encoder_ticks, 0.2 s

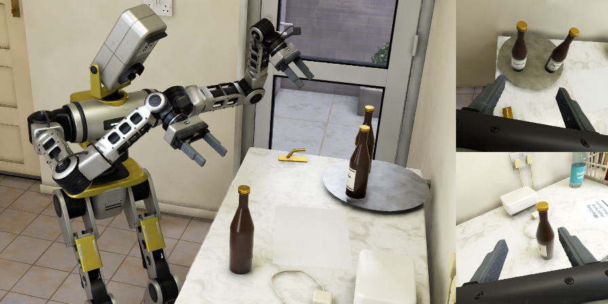R joints 86 7 -55 96 -149 88 46, 556 58 1171, 86 30 -41, 35 -93 6, 76. L joints 148 97 -83 110 -109 113 27, 298 552 1210, 65 39 -66, 51 -86 0, 76. Torso joints 348. Camera 1824 -700 1922, -75 48 -45, 52 85 3
3027,2123,1421,3141,350,3045,2576,76,3728,3149,1102,3305,813,3334,2357,76,348

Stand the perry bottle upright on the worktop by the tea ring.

3095,2076,1336,3017,335,3045,2681,76,3746,3143,1088,3299,812,3340,2355,76,346
